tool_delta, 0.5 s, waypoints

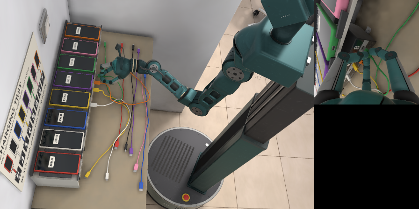R -56 1162 765, -74 67 1, 67 74 -4, 6, tips 0 -4 146, 13 8 152, -13 8 151. Base. Camera 1228, 15 87 47, 99 -17 0

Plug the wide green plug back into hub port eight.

R501495504500500500494t500500500i481489489m516491490 B500500500
